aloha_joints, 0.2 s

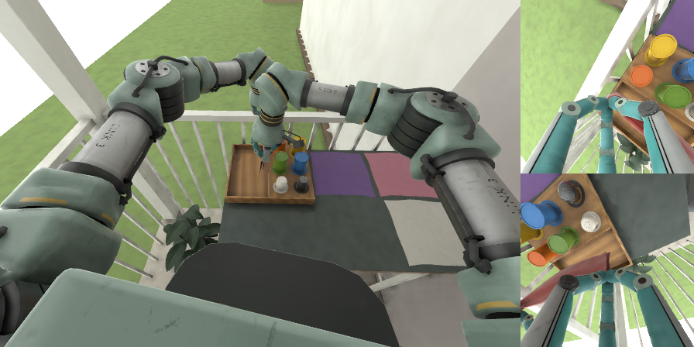R joints 90 3 -92 80 -122 96 98, 520 89 255, 8 12 -99, -65 76 4, 0, tips 0 -8 145, 7 1 143, -7 5 145. L joints 92 14 -105 53 -116 68 -84, 750 128 256, 47 -2 -88, -31 -94 -14, 0, tips 0 10 144, 6 -3 143, -5 -3 144. Torso joints 456. Base. Head 12 52. Camera 98 16 706, 61 12 -79, 20 -98 0
[1.612, 0.247, -1.831, 0.925, -2.033, 1.185, -1.469, 0.00, 0.000, 0.010, 0.144, 0.006, -0.003, 0.143, -0.005, -0.003, 0.144, 1.571, 0.044, -1.610, 1.388, -2.124, 1.678, 1.711, 0.00, 0.000, -0.008, 0.145, 0.007, 0.001, 0.143, -0.007, 0.005, 0.145, 0.456, 0.000, 0.000, 0.000, 0.201, 0.901]

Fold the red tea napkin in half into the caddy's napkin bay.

[1.586, 0.226, -1.831, 0.900, -2.040, 1.165, -1.458, 0.00, 0.000, 0.003, 0.140, -0.005, 0.003, 0.136, 0.005, 0.003, 0.137, 1.546, 0.063, -1.619, 1.398, -2.137, 1.657, 1.714, 0.00, 0.000, 0.000, 0.140, -0.005, -0.003, 0.137, 0.006, -0.003, 0.137, 0.456, 0.000, 0.000, 0.000, 0.203, 0.901]
